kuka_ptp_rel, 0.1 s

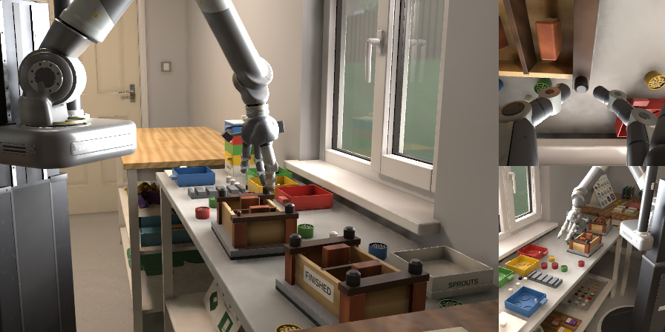R joints -33 32 19 117 -32 30 -69, 397 390 894, 10 11 -99, -67 74 1, 32, tips 0 -29 175, 30 123 158, 0 27 178, -30 123 158. Torso joints 779. Base. Camera 957 -799 1176, -45 87 -18, 89 46 0

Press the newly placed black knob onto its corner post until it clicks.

PTP_REL {A1 0.03, A2 0.25, A3 0.27, A4 -0.94, A5 -0.03, A6 2.12, A7 -1.05}
GRIP(31.9)
